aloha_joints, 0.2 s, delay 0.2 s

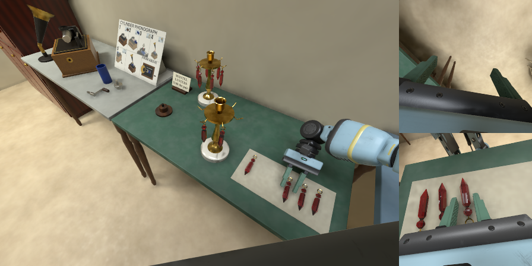R joints 84 56 -91 69 123 -93 46, 381 -361 20, -59 51 -63, 65 76 1, 31. L joints 136 78 -93 113 -78 106 -143, 399 420 328, 0 0 -100, 0 100 0, 110. Torso joints 437. Base. Camera 175 -12 586, 66 -10 -75, -15 -99 0
[2.365, 1.364, -1.620, 1.973, -1.362, 1.843, -2.504, 1.00, 1.465, 0.972, -1.597, 1.210, 2.150, -1.627, 0.798, 0.28, 0.437, 0.000, 0.000, 0.000]

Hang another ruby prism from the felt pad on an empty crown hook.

[2.366, 1.364, -1.620, 1.973, -1.362, 1.843, -2.503, 1.00, 1.464, 0.972, -1.596, 1.210, 2.150, -1.627, 0.798, 0.11, 0.437, 0.000, 0.000, 0.000]
